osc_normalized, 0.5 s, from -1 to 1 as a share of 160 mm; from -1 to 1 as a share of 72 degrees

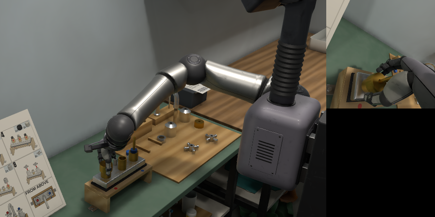R 483 118 123, 0 0 -100, 74 -67 0, 48, tips 13 9 104, 20 70 106, 6 69 105, -8 34 56. Base. Camera -210 1127 928, 41 -79 -45, -87 -49 7

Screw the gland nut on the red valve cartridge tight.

[-0.006, -0.004, -0.001, -0.005, 0.001, 0.770, 0.04, -0.001, 0.031, 0.000, 0.000, -0.036, 0.000, 0.000, -0.032, 0.000, 0.000, 0.000, 0.000, 0.000, 0.000, 0.000]
